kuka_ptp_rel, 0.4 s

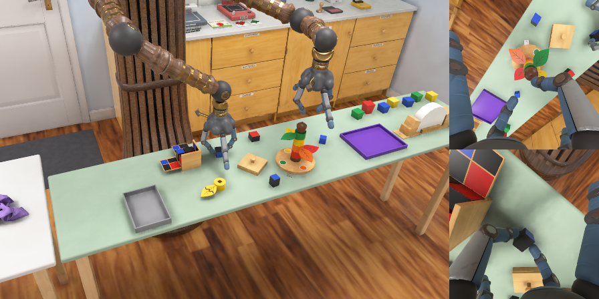R joints 5 87 -125 93 84 -55 12, 572 91 31, 0 0 -100, 19 98 0, 38, tips 0 -29 179, 146 0 157, 0 29 179, -142 0 161. L joints 54 73 -76 87 71 -102 113, 749 399 266, 1 0 -100, -12 -99 0, 47, tips 0 33 179, 146 0 157, 0 -33 178, -146 0 157. Torso joints 422. Base. Camera 1812 -499 1080, -71 35 -61, 42 91 4

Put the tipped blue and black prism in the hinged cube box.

R: PTP_REL {A1 -0.10, A2 -0.30, A3 0.13, A4 -0.78, A5 0.26, A6 -0.13, A7 -0.18}
R: GRIP(23.9)
R: SET_thumb({thumb_x 0.0, thumb_y 4.3, thumb_z 0.0})
R: SET_middle({middle_x 0.0, middle_y -3.8, middle_z 0.1})
L: GRIP(46.9)
